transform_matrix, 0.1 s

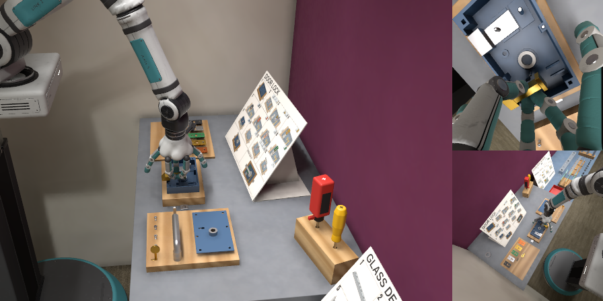R 513 -122 901, 0 15 -99, 1 -99 -15, 6, tips 0 -12 146, 89 -29 145, 6 9 147, -6 9 146, -89 -29 145. Base. Camera 452 -1350 1713, 15 85 -51, 99 -16 2
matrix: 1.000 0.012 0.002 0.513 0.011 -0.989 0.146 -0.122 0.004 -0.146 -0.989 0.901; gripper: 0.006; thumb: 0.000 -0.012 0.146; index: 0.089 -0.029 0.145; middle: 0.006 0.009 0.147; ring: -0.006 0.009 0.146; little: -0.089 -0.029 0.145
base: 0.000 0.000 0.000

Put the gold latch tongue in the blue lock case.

matrix: 1.000 -0.032 0.002 0.513 -0.032 -0.989 0.146 -0.126 -0.002 -0.146 -0.989 0.897; gripper: 0.000; thumb: 0.000 0.005 0.136; middle: -0.002 -0.005 0.138; ring: 0.001 -0.004 0.137; little: -0.089 -0.029 0.146
